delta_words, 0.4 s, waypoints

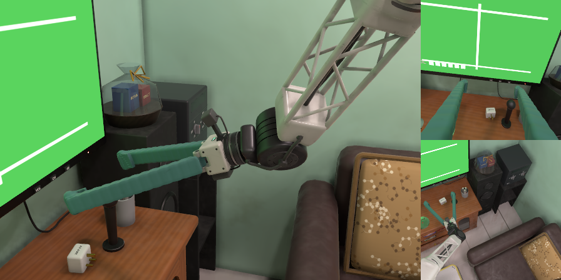R -239 411 802, -90 34 27, 28 0 96, 190. Camera 1387, 0 37 93, 100 -1 0

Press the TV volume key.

done
